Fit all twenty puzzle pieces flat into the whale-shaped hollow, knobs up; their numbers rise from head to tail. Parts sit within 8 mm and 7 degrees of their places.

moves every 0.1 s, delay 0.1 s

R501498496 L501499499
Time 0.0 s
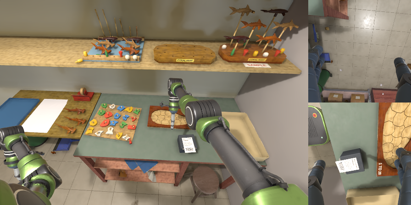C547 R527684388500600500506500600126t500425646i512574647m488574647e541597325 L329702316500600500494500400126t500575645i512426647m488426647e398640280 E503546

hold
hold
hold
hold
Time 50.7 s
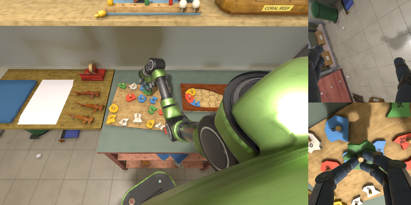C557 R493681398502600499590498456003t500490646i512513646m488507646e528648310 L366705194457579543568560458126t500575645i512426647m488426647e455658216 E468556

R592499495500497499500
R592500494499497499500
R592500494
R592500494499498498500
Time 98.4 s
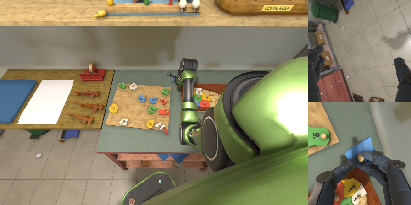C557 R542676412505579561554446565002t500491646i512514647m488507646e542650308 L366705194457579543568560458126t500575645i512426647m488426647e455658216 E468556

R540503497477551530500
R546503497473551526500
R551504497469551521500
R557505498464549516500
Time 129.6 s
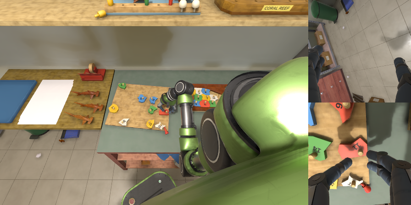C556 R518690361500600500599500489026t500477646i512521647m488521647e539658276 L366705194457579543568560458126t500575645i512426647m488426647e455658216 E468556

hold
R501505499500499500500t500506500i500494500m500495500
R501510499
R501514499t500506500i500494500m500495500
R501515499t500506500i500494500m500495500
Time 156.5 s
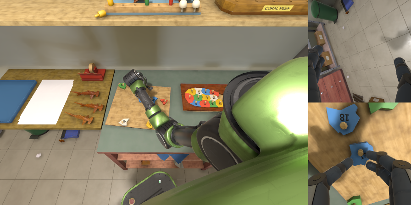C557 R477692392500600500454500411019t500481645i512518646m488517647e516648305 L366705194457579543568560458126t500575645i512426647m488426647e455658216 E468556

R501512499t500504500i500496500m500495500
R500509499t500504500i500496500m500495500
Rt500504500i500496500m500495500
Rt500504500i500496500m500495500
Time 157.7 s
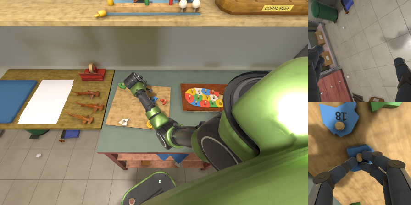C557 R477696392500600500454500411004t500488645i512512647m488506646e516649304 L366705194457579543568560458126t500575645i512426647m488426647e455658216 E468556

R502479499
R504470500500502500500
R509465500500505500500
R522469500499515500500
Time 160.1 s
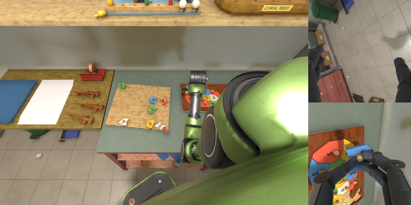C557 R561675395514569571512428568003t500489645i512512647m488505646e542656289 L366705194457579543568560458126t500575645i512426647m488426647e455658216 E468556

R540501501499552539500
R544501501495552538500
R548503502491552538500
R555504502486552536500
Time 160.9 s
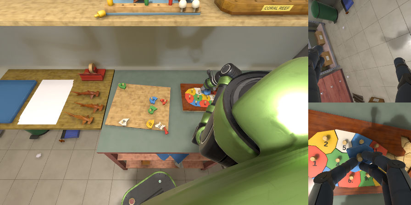C557 R592679396516593532598482504003t500489645i512512647m488505646e562646309 L366705194457579543568560458126t500575645i512426647m488426647e454658216 E468556

R572511502474537517500
R560514501482532511500
R547518499491527505500
R530522498497519501500
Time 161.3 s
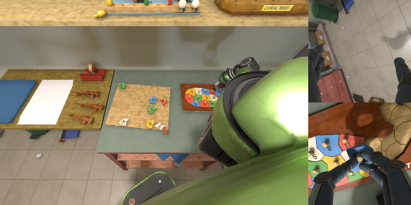C557 R613683397505600501594496467003t500489645i512512647m488505646e577632321 L366705194457579543568560458126t500575645i512426647m488426647e454658216 E468556

R515523497
R505518498
R501510499500502500500
R500504499t500501500i500495499
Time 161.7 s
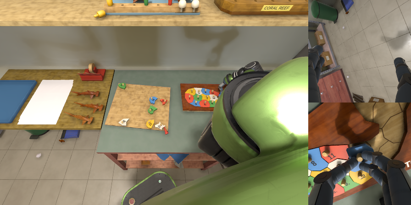C557 R619690396504600499590496456003t500489645i512512647m488505646e579632321 L366705194457579543568560458126t500575645i512426647m488426647e454658216 E468556

hold
hold
hold
hold
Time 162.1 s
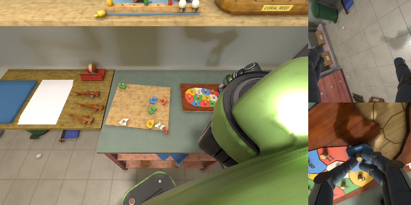C557 R619691396504600499589496455003t500488646i512511647m488505646e579631321 L366705194457579543568560458126t500575645i512426647m488426647e454658216 E468556

hold
R499498499
hold
R498498499
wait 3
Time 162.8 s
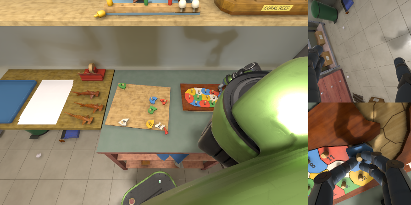C557 R619691396504600499589496455003t500488646i512511647m488505646e579632321 L366705194457579543568560458126t500575645i512426647m488426647e454658216 E468556

hold
R501499498500503500500
R502498498498508502500
R502499498498510503500
R501500498
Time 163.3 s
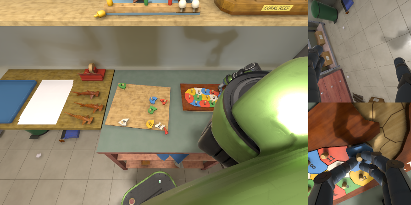C557 R619691396503600497587496450003t500488646i512511647m488505646e579631321 L366705194457579543568560458126t500575645i512426647m488426647e454658216 E468556

R500501499499505501500
R500503499
R500505499
R500506498
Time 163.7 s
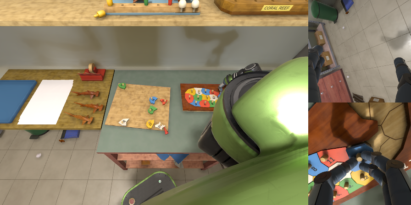C557 R619692396501600496584497446003t500488646i512511647m488505646e580631322 L366705194457579543568560458126t500575645i512426647m488426647e454658216 E468556

R500506499
R500506499501499500500
R499506499
R499506499
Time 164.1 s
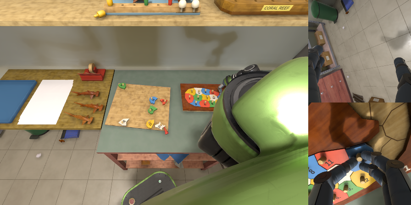C557 R619694396501600496585497447003t500488646i512511647m488505646e580631322 L366705194457579543568560458126t500575645i512426647m488426647e454658216 E468556

R499505499501499500500
R500503498503499501500
R500500498504499501500
hold
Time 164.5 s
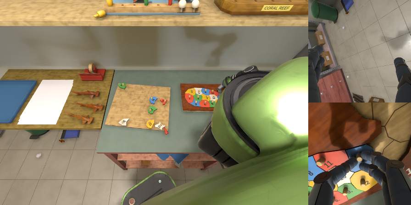C557 R619695396501600499585499448003t500488646i512511647m488505646e580631321 L366705194457579543568560458126t500575645i512426647m488426647e454658216 E468556

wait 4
R500500499
hold
hold
R500500498
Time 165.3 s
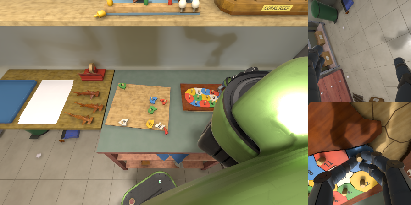C557 R619696396501600500585500448003t500488646i512511647m488505646e580632321 L366705194457579543568560458126t500575645i512426647m488426647e454658216 E468556

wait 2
Ri500498499
Rt500501500i500499500
Rt500499500i500501500m500501500
Rt500498500i500502500m500503500
R500500499t500496500i500504500m500504500
R500498499t500495500i500505500m500505500
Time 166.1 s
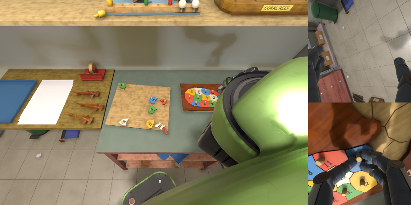C557 R619696396500600500585500448007t500486646i512513647m488507646e580632320 L366705194457579543568560458126t500575645i512426647m488426647e454658216 E468556

R500489499t500491500i500509500m500513501
R500478499t500494500i500507500
R499469499
R499463499m500505500
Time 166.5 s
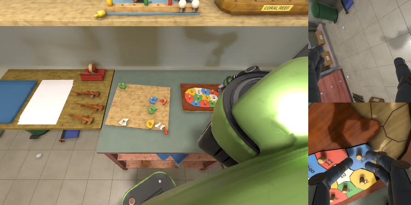C557 R619690396501600500585500448025t500478646i512521647m488520647e580632320 L366705194457579543568560458126t500575645i512426647m488426647e454658216 E468556

R499460499
R500459499
R500462499
R500468498500500501500
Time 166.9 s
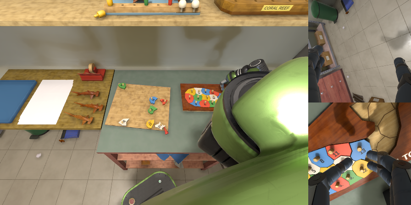C557 R619680396501600500585500448026t500478646i512521647m488521647e580632320 L366705194457579543568560458126t500575645i512426647m488426647e454658216 E468556

R500478498
hold
R500494499
hold
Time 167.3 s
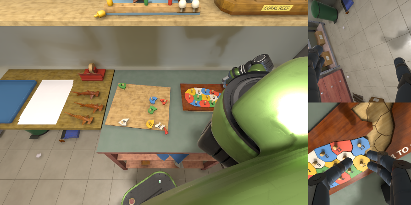C557 R619674396500600500585500448026t500478646i512521647m488521647e580631321 L366705194457579543568560458126t500575645i512426647m488426647e454658216 E468556

hold
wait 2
B499499500
B496493500
B488481500
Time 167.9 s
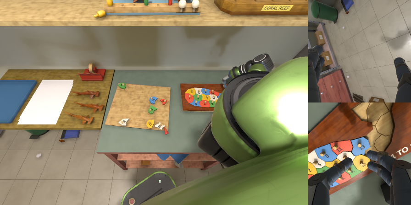C557 R620674396500600500585500448026t500478646i512521647m488521647e581631321 L366705194457579543568560458126t500575645i512426647m488426647e455658216 E468556

B480468500
B473457500
B469451500
B468449501
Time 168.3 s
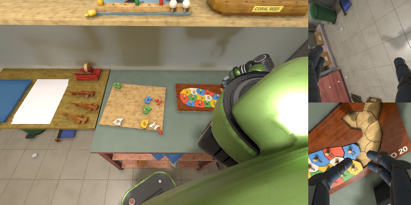C557 R620674396500600500585500448026t500478646i512521647m488521647e581631321 L367705193457579543568560458126t500575645i512426647m488426647e455658216 E468556

B470454501
B476462500
B483474500
B492487500
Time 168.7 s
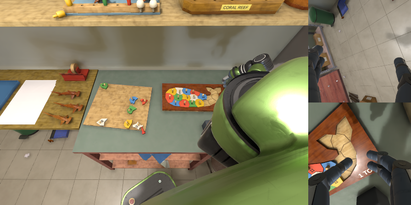C557 R618675396499600500585501448026t500478646i512521647m488521647e579631321 L365704193456579543568560458126t500575645i512426647m488426647e453658216 E468556

hold
hold
hold
hold
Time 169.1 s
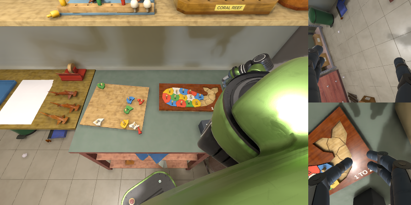C557 R619674396500600500585500448026t500478646i512521647m488521647e581631321 L366705193457579543568560458126t500575645i512426647m488426647e454658216 E468556

hold
hold
hold
hold
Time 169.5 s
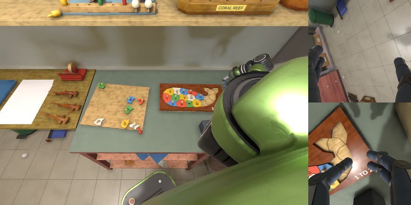C557 R619675396499600500585501448026t500478646i512521647m488521647e580631321 L366705194457579543568560458126t500575645i512426647m488426647e454658216 E468556

hold
hold
hold
hold
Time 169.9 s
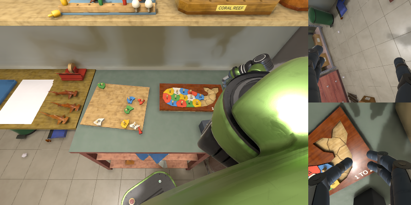C557 R620674396500600500585500448026t500478646i512521647m488521647e581631321 L366705194457579543568560458126t500575645i512426647m488426647e454658216 E468556

R489499496
R475499494500499500500
R453500490500498500500
R437501487500497500500
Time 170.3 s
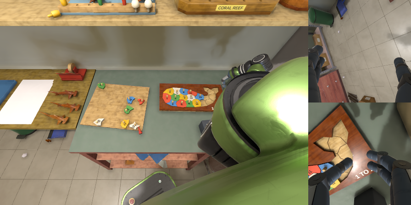C557 R616674395500600500586500448026t500478646i512521647m488521647e577634319 L366705194457579543568560458126t500575645i512426647m488426647e454658216 E468556

R423503485500496500500
R416504484500496500500
R413505483500496500500
R412507482500495500500
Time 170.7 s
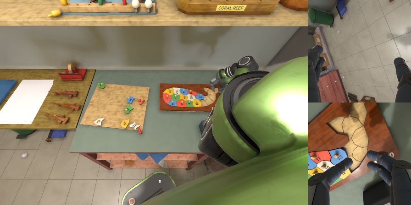C557 R590676391500600500588500452026t500478646i512521647m488521647e563645311 L366705194457579543568560458126t500575645i512426647m488426647e454658216 E468556

R411508482500495501500
R411509482500494501500
R412510482500494501500
R412510482500493501500
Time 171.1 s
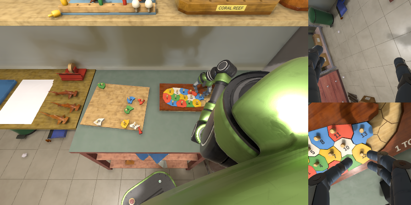C557 R566678387500600500590500456026t500478646i512521647m488521647e550652302 L366705194457579543568560458126t500575645i512426647m488426647e454658216 E468556

R412511482500493501500
R412511482500492501500
R412509482500492500500
R412507482500491500500
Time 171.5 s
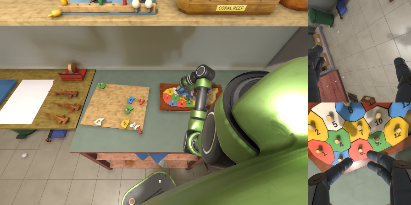C557 R539682382500600500593500463026t500478646i512521647m488521647e542655294 L366705194457579543568560458126t500575645i512426647m488426647e455658216 E468556

R412504482500491501500
R412502482500490501500
R412500483500490501500
R412500483500490501500
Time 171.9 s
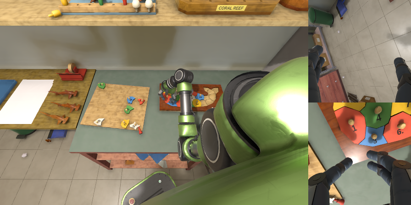C557 R512683376501600500596499473026t500478646i512521647m488521647e536656290 L366705194457579543568560458126t500575645i512426647m488426647e455658216 E468556

R412500483500491501500
R411501483500491501500
R412504483500491501500
R413508483500491501500
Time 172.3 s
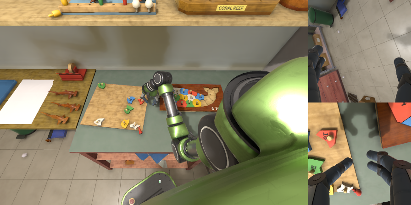C557 R485684371501600500598499483026t500478646i512521647m488521647e530655292 L366705194457579543568560458126t500575645i512426647m488426647e455658216 E468556

R418512483500492501500
R426515485500493501500
R441515488500494501500
R457513491
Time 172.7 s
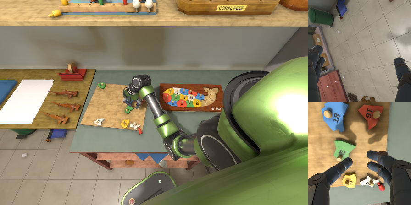C557 R458688366501600500600499492026t500478646i512521647m488521647e522653296 L366705194457579543568560458126t500575645i512426647m488426647e455658216 E468556

R475508494
R488504497501499501500
hold
hold
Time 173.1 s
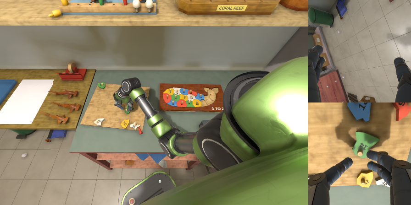C557 R451690365500600500600500494026t500478646i512521647m488521647e519652296 L366705194457579543568560458126t500575645i512426647m488426647e455658216 E468556

hold
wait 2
R502499500
R503499501
hold
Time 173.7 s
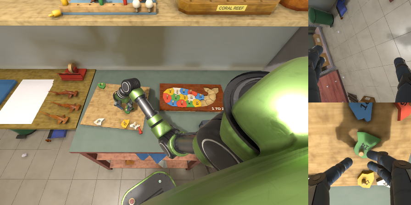C557 R451690365500600500600500494026t500478646i512521647m488521647e520652296 L366705194457579543568560458126t500575645i512426647m488426647e455658216 E468556

hold
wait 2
R501505499t500506500i500494500m500495500
R501510498499500500500
R501514498t500506500i500494500m500495500
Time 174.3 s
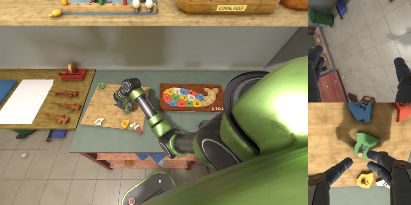C557 R452691365500600500600500494022t500480646i512519647m488520647e520652296 L366705194457579543568560458126t500575645i512426647m488426647e455658216 E468556

R501514498t500506500i500494500m500495500
R501512499t500506500i500494500m500495500
R501509499t500506500i500494500m500495500
Rt500506500i500494500m500495500
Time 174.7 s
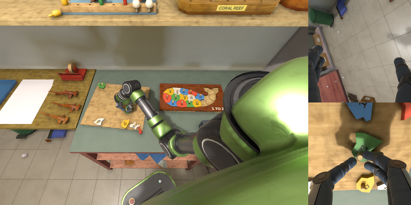C557 R452695365500600499600500494007t500488646i512512647m488513647e520653296 L366705194457579543568560458126t500575645i512426647m488426647e455658216 E468556

Rt500501500i500499500m500495500
Rt500500499i500499499m500495500
Rm500494500
Rt500504499i500496499m500499500
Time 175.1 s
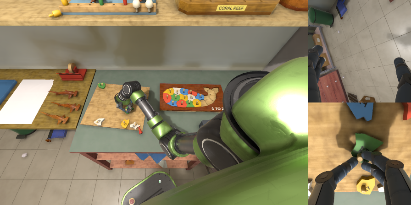C556 R452696365500600500600500494004t500488646i512512647m488507647e520653295 L366705194457579543568560458126t500575645i512426647m488426647e455658216 E468556

Rt500506499i500495499m500500499
hold
Rm500500499
R501499500t500504498
R501490500
R501480500500499500500
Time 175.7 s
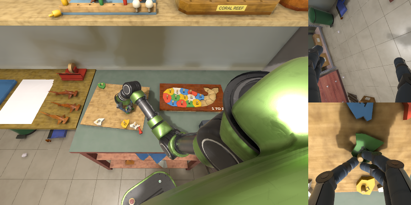C556 R452696365500600499600500494002t500490646i512512648m488507646e520653296 L366705194457579543568560458126t500575645i512426647m488426647e455658216 E468556

R503469500500498500500
R508465501500495500500
R522468503500487500500
R538473506500477500500
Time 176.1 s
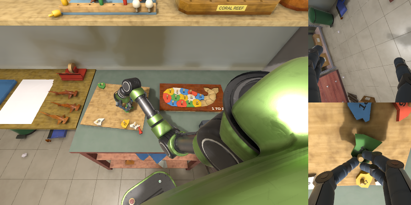C557 R454686365500600499600500499002t500490646i512513648m488507646e520652297 L366705194457579543568560458126t500575645i512426647m488426647e455658216 E468556

R557479509500463501500
R571483512503453502500
R582486513514453507500
R587487512528458512500
